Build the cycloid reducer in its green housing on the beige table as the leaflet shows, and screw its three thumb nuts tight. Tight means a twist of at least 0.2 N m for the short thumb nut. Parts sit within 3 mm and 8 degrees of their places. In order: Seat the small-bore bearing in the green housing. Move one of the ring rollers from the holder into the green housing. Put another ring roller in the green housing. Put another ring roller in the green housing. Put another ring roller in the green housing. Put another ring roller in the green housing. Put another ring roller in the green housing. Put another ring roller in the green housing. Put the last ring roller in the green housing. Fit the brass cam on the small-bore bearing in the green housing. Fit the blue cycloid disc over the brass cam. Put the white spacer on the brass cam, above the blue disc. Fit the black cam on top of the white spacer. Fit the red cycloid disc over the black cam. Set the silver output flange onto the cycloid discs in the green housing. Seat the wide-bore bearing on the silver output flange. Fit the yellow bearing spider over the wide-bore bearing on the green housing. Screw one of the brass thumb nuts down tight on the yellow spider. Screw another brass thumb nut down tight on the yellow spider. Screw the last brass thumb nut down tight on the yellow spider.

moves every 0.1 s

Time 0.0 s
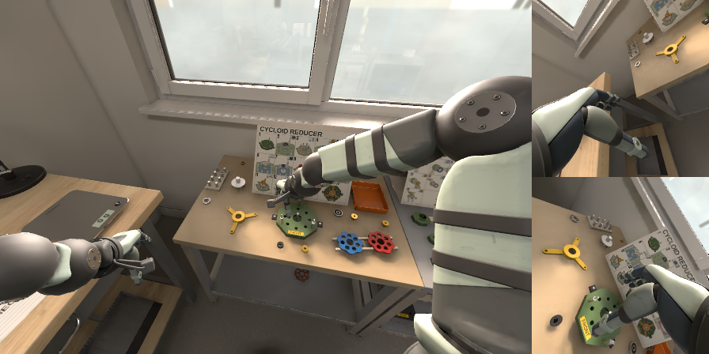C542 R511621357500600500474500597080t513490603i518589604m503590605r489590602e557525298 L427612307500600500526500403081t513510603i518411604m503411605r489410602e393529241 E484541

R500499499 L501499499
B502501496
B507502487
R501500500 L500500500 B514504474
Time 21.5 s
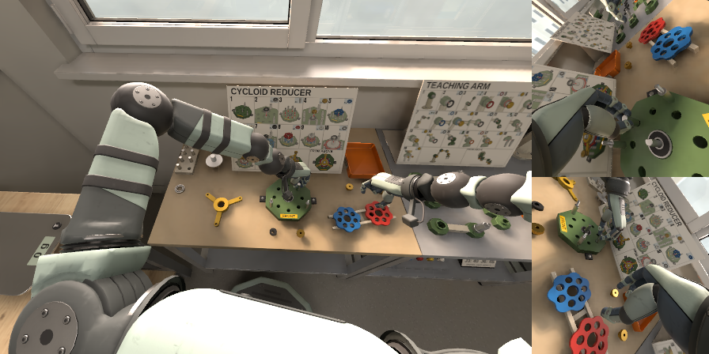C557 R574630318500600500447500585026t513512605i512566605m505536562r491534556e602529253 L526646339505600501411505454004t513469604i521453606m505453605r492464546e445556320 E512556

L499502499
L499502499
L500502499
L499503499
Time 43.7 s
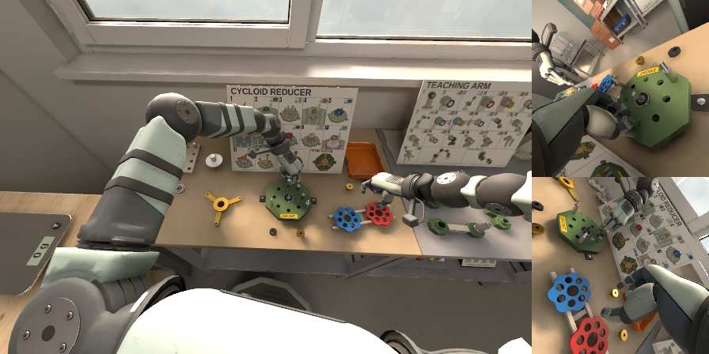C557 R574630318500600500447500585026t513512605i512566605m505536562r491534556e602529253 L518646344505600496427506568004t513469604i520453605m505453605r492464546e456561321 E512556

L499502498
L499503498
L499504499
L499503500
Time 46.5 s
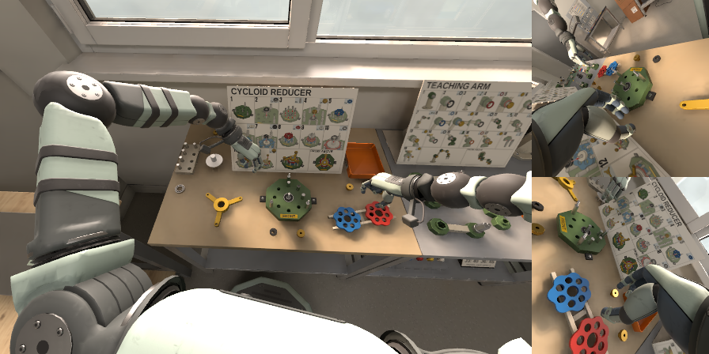C557 R574630318500600500447500585026t513512605i512566605m505536562r491534556e603529253 L483635351504600500407504537019t513476604i520445605m505445605r492467555e424549314 E512556

L444501510500484501500
L444502510500483501500
L445503510500483501500
L445503510500483501500
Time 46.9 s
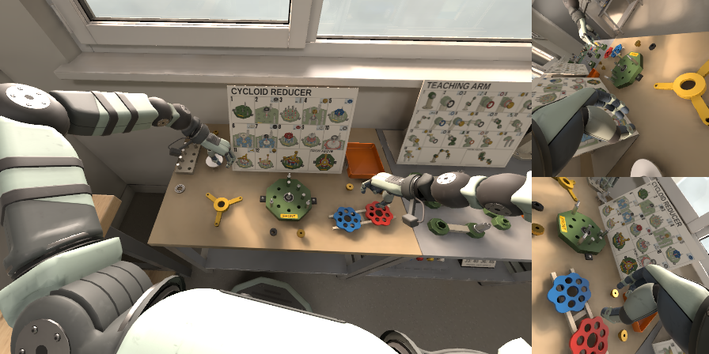C557 R574630318500600500447500585026t513512605i512566605m505536562r491534556e603529253 L459636356503600500401503513019t513476604i520445605m505445605r492467555e408550307 E512556

L446504510500484501500
L445506510500483502500
L446507510500483502500
L447508510500484501500
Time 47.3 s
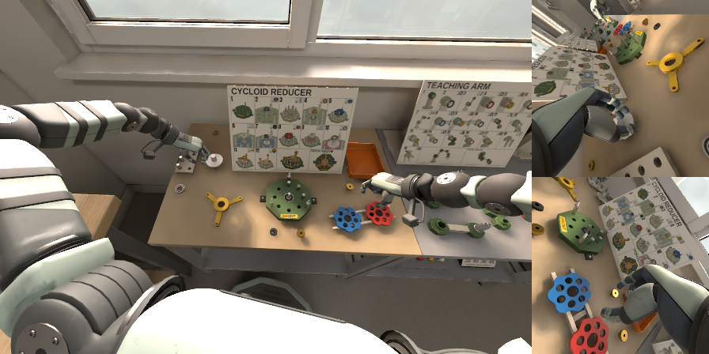C557 R574630318500600500447500585026t513512605i512566605m505536562r491534556e603529253 L436639361501600500401501488019t513476604i520445605m505445605r492466555e399553301 E512556

L450510509500485501500
L457512507500488501500
L468514505500493501500
L480516503
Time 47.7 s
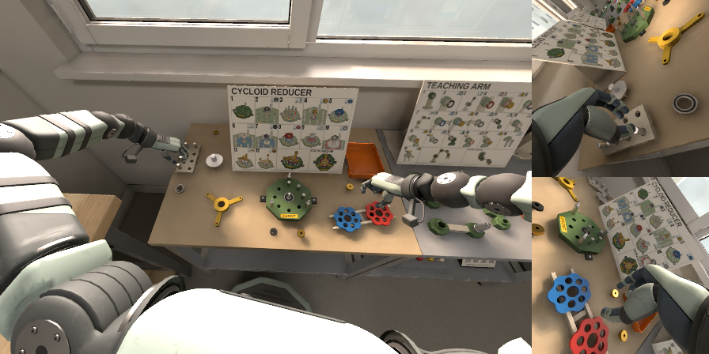C557 R574630318500600500447500585026t513512605i512566605m505536562r491534556e603529253 L418644365501600500404501472019t513476604i520445605m505445605r492467555e395558299 E512556

L492517501
L499513500
L501506499
hold
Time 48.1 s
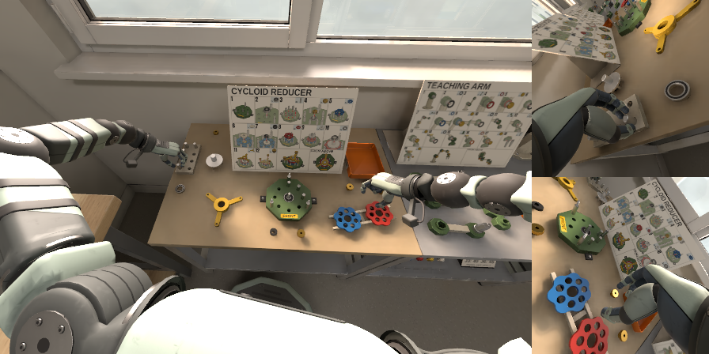C557 R574630318500600500447500585026t513512605i512566605m505536562r491534556e603529253 L416650365500600500404500471019t513476604i520445605m505445605r492467555e395562301 E512556

hold
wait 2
L501499499
L502499499
hold
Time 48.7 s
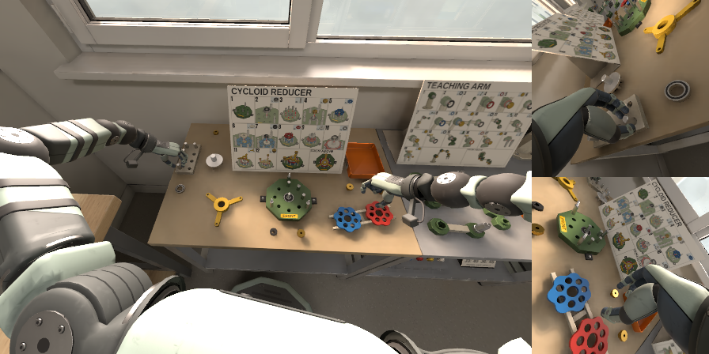C557 R574630318500600500447500585026t513512605i512566605m505536562r491534556e603529253 L416650365500600500404500471019t513476604i520445605m505445605r492467555e395562301 E512556

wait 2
Lt500497500i500504500m500504500
Lt500496500i500505500m500505500
Li500505500m500505500
Lt500496500i500506500m500505500
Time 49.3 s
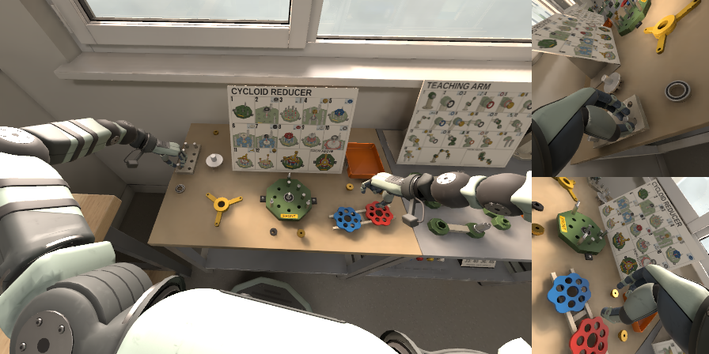C557 R574630318500600500447500585026t513512605i512566605m505536562r491534556e603529253 L416650365500600500404500471011t513473604i520450605m505449605r492467555e395562301 E512556

Li500505500m500505500
Lt500497500i500506500m500505500
Lt500501500i499501500m500506500
Lt500498499i499502499m500501499
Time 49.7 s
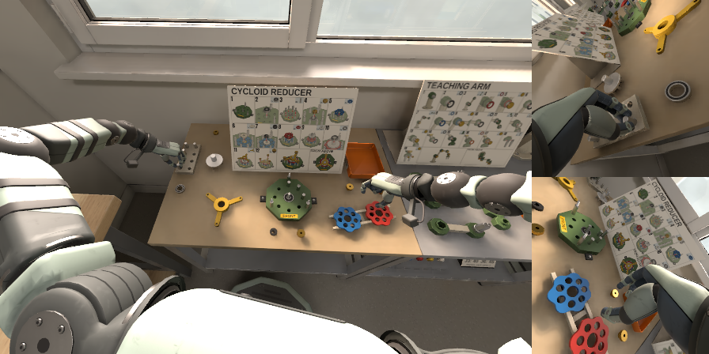C557 R574630318500600500447500585026t513512605i512566605m505536562r491534556e603529253 L416650365500600500404500471006t513473605i521454606m505454606r492467555e395562301 E512556

Lt501492498i499504498m500502498r500500499
Lt501487497i499505498m500502498r500500497
L500494499t501490497
L501486499
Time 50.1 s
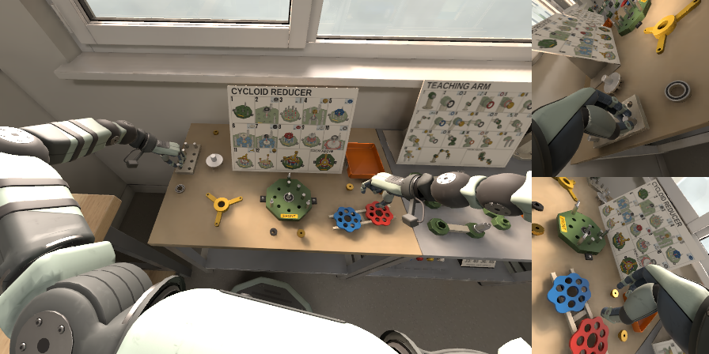C557 R574630318500600500447500585026t513512605i512566605m505536562r491534556e603529253 L416649365500600500404500471005t513471604i520454606m506454605r492466553e395562301 E512556

L508481497m499504498r500500498
L521480493r500500498e497487493
L535484490i499506498r500500498
L547488487r500500498
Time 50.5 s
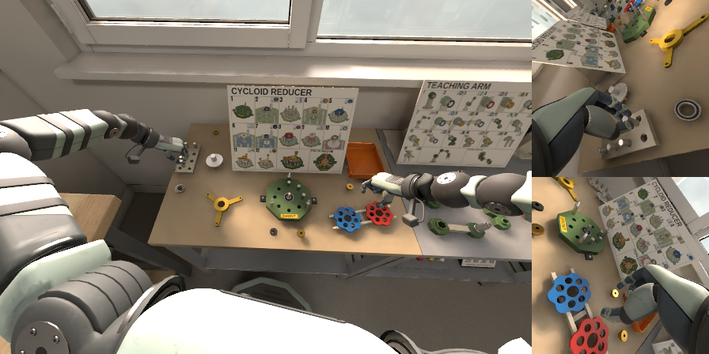C557 R574630318500600500447500585026t513512605i512566605m505536562r491534556e603529253 L424642363500600501404500471004t513471604i520454606m505454605r492466550e394556298 E512556

L553492486t501491497m500504498r500500498
L554495486i498506498r500499498
L555496485t501490497
L554497485r500499499
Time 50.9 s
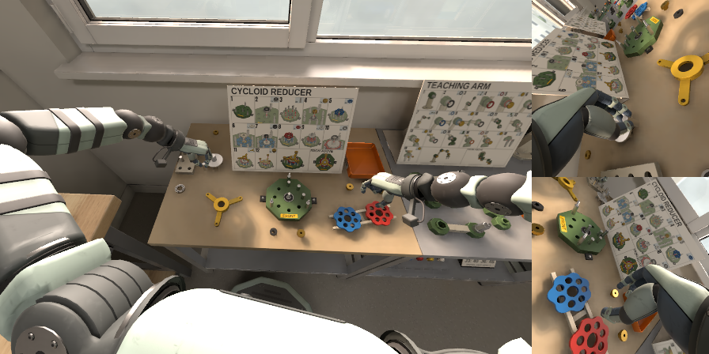C557 R574630318500600500447500585026t513512605i512566605m505536562r491534556e603529253 L446640357500600500404500471004t513470604i520454606m505454605r492466548e397552299 E512556

L553498485i498507497r500499499e515498513
L554499485m500505498
L554500485
L553500486
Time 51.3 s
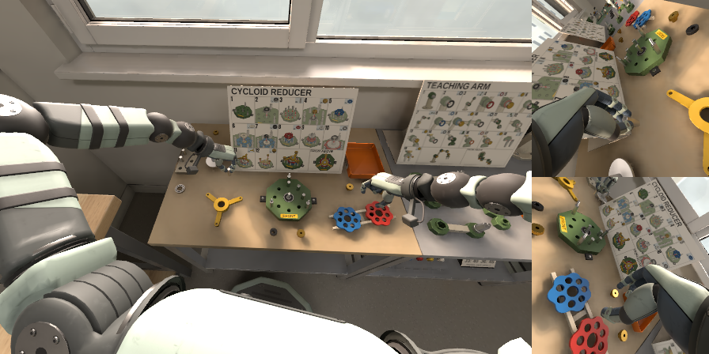C557 R574630318500600500447500585026t513512605i512566605m505536562r491534556e603529253 L469640351500600500404500471003t513470604i520454605m505454605r492465547e405550305 E512556

L554501485
L553502485
L553502486
L550503487e536503516
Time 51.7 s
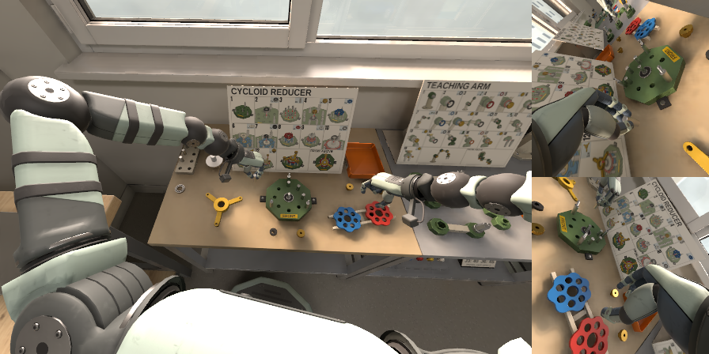C557 R574630318500600500447500585026t513512605i512566605m505536562r491534556e602529253 L492641345500600500404500471003t513470604i520454605m505455605r492465547e419549313 E512556

L545504487e533506514
L538504489
L527504492
L515507496
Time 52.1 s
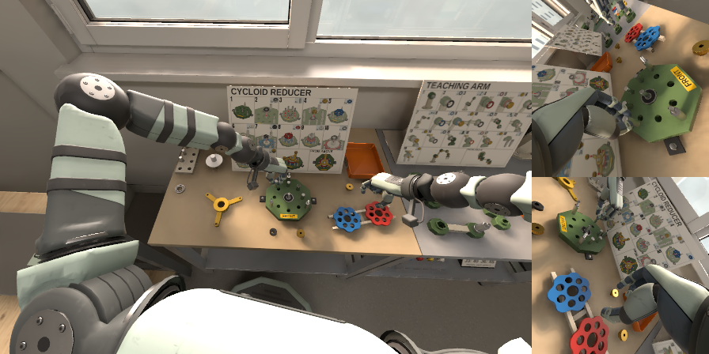C557 R574631318500600500447500585026t513512605i512566605m505536562r491534556e602529253 L508643341500600500404500471003t513470604i520454605m505455605r492465547e431551317 E512556

L507506498
hold
hold
hold
hold
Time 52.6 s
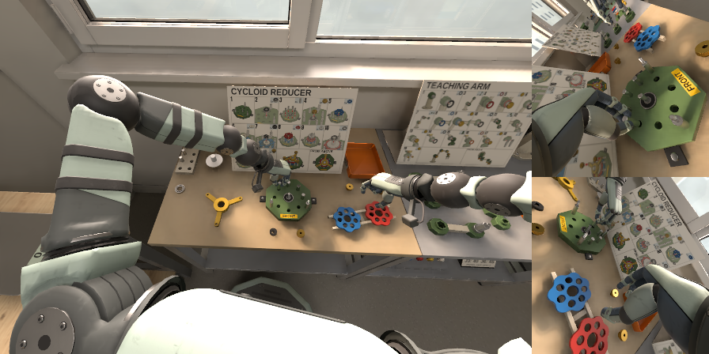C557 R574631318500600500447500585026t513512605i512566605m505536562r491534556e602529253 L510645341500600500404500471003t513470604i520454605m505455605r492465547e433552318 E512556

hold
L498500499
hold
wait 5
L499500499501500498500
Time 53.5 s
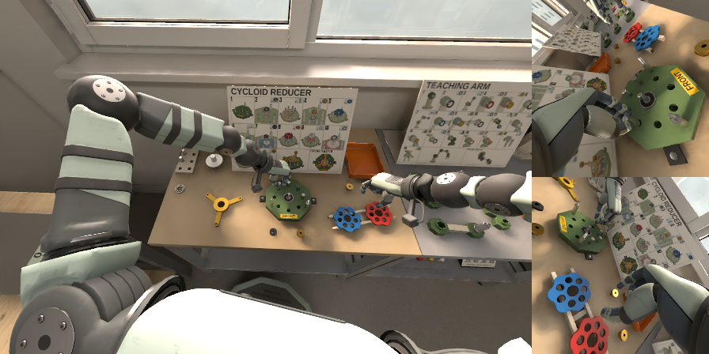C557 R574631318500600500447500585026t513512605i512566605m505536562r491534556e602529253 L510645340500600500404500471003t513470604i520454605m505455605r492465547e433552318 E512556

L498501499502500495500
L498502499502499495500
L498502499
L499501499501500499500
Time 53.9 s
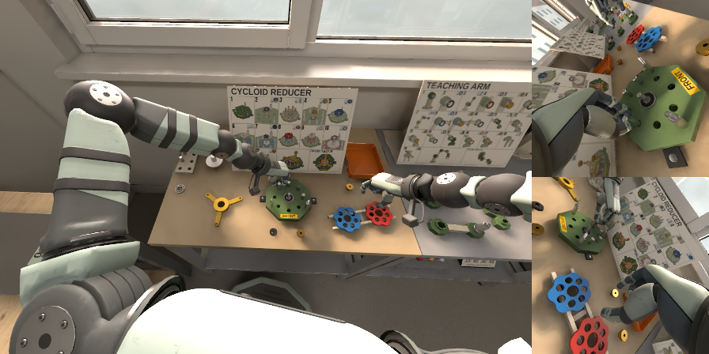C557 R574630318500600500447500585026t513512605i512566605m505536562r491534556e603529253 L510646340506600502405506471003t513470604i520454605m505455605r492465547e430554318 E512556

L500501499
L500502499
L499504500
L499504500
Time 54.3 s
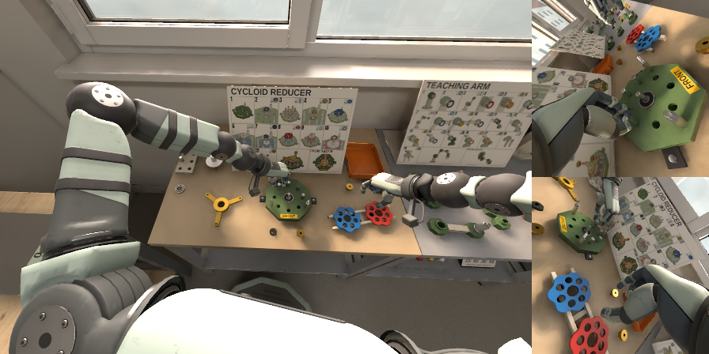C557 R574631318500600500447500585026t513512605i512566605m505536562r491534556e602529253 L510647341506600503405507471003t513470604i520454605m505455605r492465547e430555318 E512556

L499504499
L499503499
hold
hold
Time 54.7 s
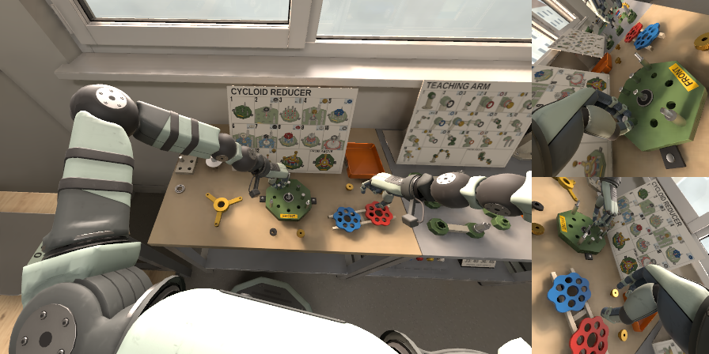C557 R574631318500600500447500585026t513512605i512566605m505536562r491534556e602529253 L510648341506600502405507471003t513470604i520454605m505455605r492465547e430556319 E512556

hold
Lt500495499i499503499m500502499
Lt500499500i500501500m500501500
Lt500501500i500499500m500499500
Lm500499500
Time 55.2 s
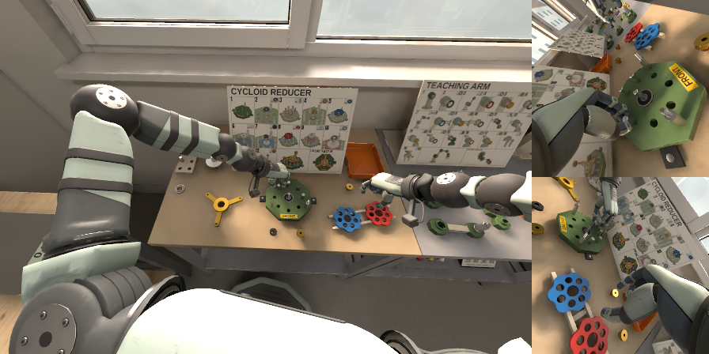C557 R574631318500600500447500585026t513512605i512566605m505536562r491534556e602529253 L510648341506600502405507471006t512472604i521453606m505454606r492465547e430556319 E512556

Lt500501500i500499500m500499500
Li500499500m500498500
Lt500505500i500495500m500494500
Lt500506499i500490499m500490499r500501504
